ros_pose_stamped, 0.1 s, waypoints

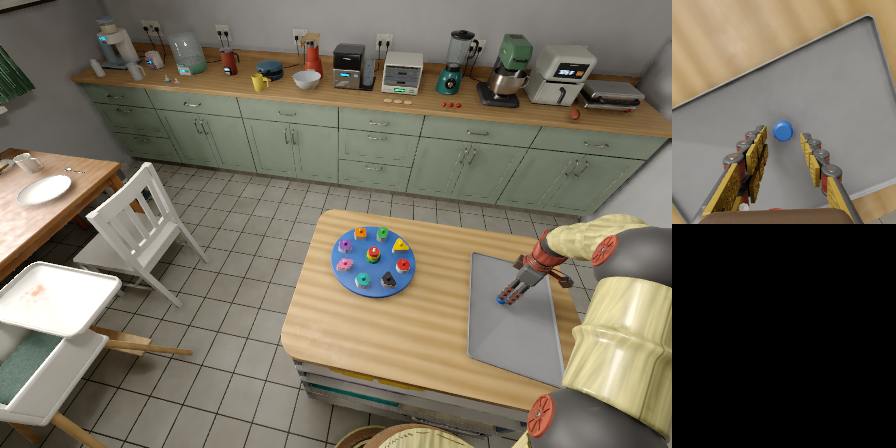R 663 -187 68, 1 0 -100, 93 -38 1, 44. Base. Camera 54 216 916, 62 22 -75, 33 -94 0
pose: {position: {x: 0.6626, y: -0.1869, z: 0.0676}, orientation: {x: 0.830, y: 0.557, z: 0.004, w: 0.001}}
gripper: {position: 0.0439}
base: {forward: 0.0000, left: 0.0000, turn_left: 0.000}

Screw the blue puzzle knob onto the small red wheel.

pose: {position: {x: 0.6633, y: -0.1866, z: 0.0675}, orientation: {x: 0.831, y: 0.556, z: 0.003, w: 0.000}}
base: {forward: 0.0004, left: 0.0007, turn_left: 0.000}
